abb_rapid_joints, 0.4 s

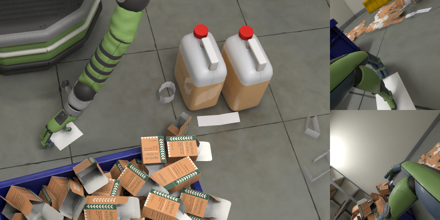R joints 41 82 4 92 -64 -87 69, 644 -251 280, 52 85 9, 83 -53 20, 118, tips 15 -28 141, 23 110 144, 6 110 144. L joints 19 92 10 83 -56 -10 -27, 566 72 14, -2 -2 -100, -49 87 0, 66, tips 15 1 145, 23 -80 143, 6 -80 143. Torso joints 22. Camera 1466 59 1765, -46 20 -86, 23 97 10
T_ROB_R: MoveAbsJ [40.6,82.3,4.0,91.7,-64.3,-86.9,68.9], vmax, fine, tool0;
T_ROB_R: g_MoveTo 118.1;
T_ROB_R: Set_thumb [15.1,-27.7,140.8];
T_ROB_R: Set_index [23.2,110.2,143.8];
T_ROB_R: Set_middle [6.2,110.4,143.8];
T_ROB_L: MoveAbsJ [19.3,91.7,10.5,82.6,-56.0,-9.6,-27.3], vmax, fine, tool0;
T_ROB_L: g_MoveTo 66.1;
T_ROB_L: Set_thumb [15.2,1.0,144.7];
T_ROB_L: Set_index [23.2,-80.3,143.3];
T_ROB_L: Set_middle [6.1,-79.9,142.9];
Set_torso [22.2];

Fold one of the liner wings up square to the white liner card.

T_ROB_R: MoveAbsJ [40.6,82.2,4.0,91.8,-64.2,-86.8,68.9], vmax, fine, tool0;
T_ROB_L: MoveAbsJ [19.7,92.4,10.6,82.0,-56.4,-9.5,-27.4], vmax, fine, tool0;
T_ROB_L: g_MoveTo 46.9;
T_ROB_L: Set_thumb [15.2,-4.2,145.7];
T_ROB_L: Set_index [23.3,-74.2,143.9];
T_ROB_L: Set_middle [6.3,-73.7,143.4];
